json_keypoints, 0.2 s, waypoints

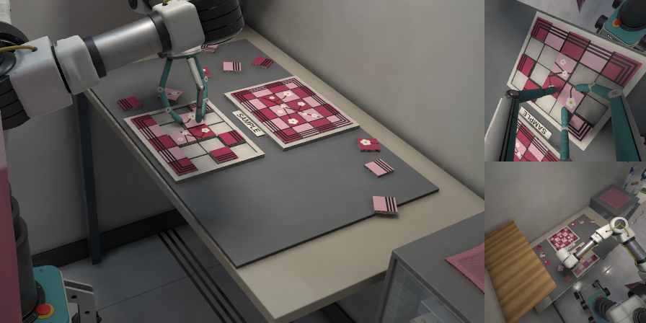R 494 66 41, 7 -37 -93, -18 91 -37, 47, tips 0 -26 199, 28 14 200, -29 15 200. Base. Camera 88 -1282 922, 30 76 -58, 94 -33 6
{"arm": {"points": [486.0, 110.5, 152.6, 500.3, 35.7, 54.0, 488.3, 97.0, 28.7], "thumb": [0.0, -25.9, 198.7], "index": [28.4, 14.3, 199.8], "middle": [-29.0, 15.1, 199.6]}, "base": [0.0, 0.0, 0.000]}

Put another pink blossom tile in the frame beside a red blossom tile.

{"arm": {"points": [486.1, 110.0, 148.3, 499.1, 42.0, 46.8, 489.8, 89.8, 27.2], "thumb": [0.0, -25.7, 198.7], "index": [22.6, 12.8, 199.0], "middle": [-23.2, 14.1, 198.8]}, "base": [0.0, 0.2, 0.000]}
